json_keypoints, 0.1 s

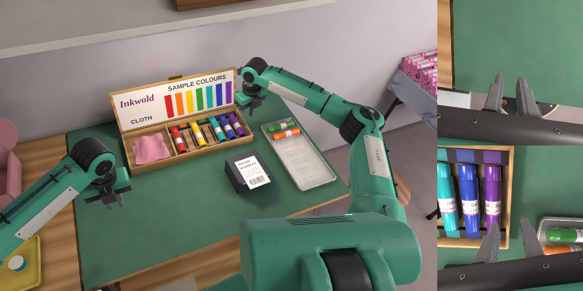R 707 -332 85, 0 0 -100, 14 -99 0, 30. L 503 211 162, -1 0 -100, -8 -100 0, 18. Camera 42 160 913, 54 -31 -78, -44 -90 4
{"right": {"points": [707.5, -331.4, 205.0, 703.7, -307.1, 84.9, 710.7, -356.3, 85.0]}, "left": {"points": [503.4, 211.5, 282.1, 501.1, 192.4, 162.2, 504.3, 230.4, 162.1]}}

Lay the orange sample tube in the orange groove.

{"right": {"points": [687.8, -359.2, 205.2, 677.7, -336.7, 85.2, 697.4, -382.4, 85.3]}, "left": {"points": [503.6, 211.2, 282.3, 501.3, 192.1, 162.3, 504.5, 230.2, 162.3]}}
